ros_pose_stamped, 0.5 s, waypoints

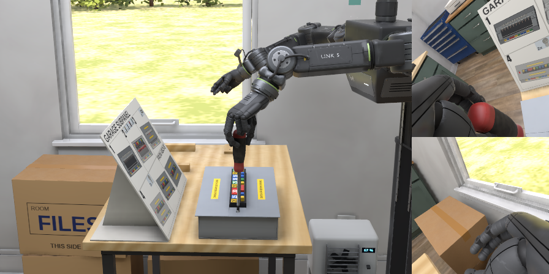R 519 -400 191, 72 34 -60, 26 -94 -22, 18, tips 13 24 104, 20 54 105, 5 55 105, -8 34 56, -18 33 50. L 600 452 243, 1 1 -100, -96 -29 -1, 21, tips 13 -23 104, 21 -59 106, 6 -53 105, -8 -36 47, -18 -35 43. Base. Camera 861 1698 619, -14 -95 -27, -99 15 -1
right_pose: {position: {x: 0.5185, y: -0.4003, z: 0.1907}, orientation: {x: -0.893, y: -0.070, z: -0.417, w: 0.156}}
right_gripper: {position: 0.0179}
right_thumb: {thumb_x: 0.0125, thumb_y: 0.0241, thumb_z: 0.1042}
right_index: {index_x: 0.0200, index_y: 0.0541, index_z: 0.1053}
right_middle: {middle_x: 0.0051, middle_y: 0.0551, middle_z: 0.1052}
right_ring: {ring_x: -0.0083, ring_y: 0.0337, ring_z: 0.0557}
right_little: {little_x: -0.0180, little_y: 0.0327, little_z: 0.0502}
left_pose: {position: {x: 0.5999, y: 0.4524, z: 0.2434}, orientation: {x: -0.804, y: 0.594, z: 0.001, w: 0.008}}
left_gripper: {position: 0.0208}
left_thumb: {thumb_x: 0.0131, thumb_y: -0.0227, thumb_z: 0.1043}
left_index: {index_x: 0.0214, index_y: -0.0590, index_z: 0.1056}
left_middle: {middle_x: 0.0057, middle_y: -0.0532, middle_z: 0.1046}
left_ring: {ring_x: -0.0083, ring_y: -0.0363, ring_z: 0.0469}
left_little: {little_x: -0.0180, little_y: -0.0347, little_z: 0.0426}
base: {forward: 0.0000, left: 0.0000, turn_left: 0.000}

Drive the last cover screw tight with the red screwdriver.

right_pose: {position: {x: 0.5190, y: -0.4001, z: 0.1906}, orientation: {x: -0.893, y: -0.070, z: -0.417, w: 0.156}}
right_gripper: {position: 0.0180}
right_thumb: {thumb_x: 0.0125, thumb_y: 0.0239, thumb_z: 0.1043}
right_index: {index_x: 0.0200, index_y: 0.0536, index_z: 0.1048}
right_little: {little_x: -0.0179, little_y: 0.0325, little_z: 0.0501}
left_pose: {position: {x: 0.6040, y: 0.4537, z: 0.2408}, orientation: {x: -0.661, y: 0.750, z: 0.003, w: 0.004}}
left_gripper: {position: 0.0051}
left_thumb: {thumb_x: 0.0155, thumb_y: -0.0423, thumb_z: 0.0982}
left_index: {index_x: 0.0183, index_y: -0.0440, index_z: 0.1010}
left_middle: {middle_x: 0.0055, middle_y: -0.0483, middle_z: 0.1028}
left_ring: {ring_x: -0.0088, ring_y: -0.0347, ring_z: 0.0473}
left_little: {little_x: -0.0174, little_y: -0.0340, little_z: 0.0434}
base: {forward: 0.0000, left: -0.0003, turn_left: 0.000}
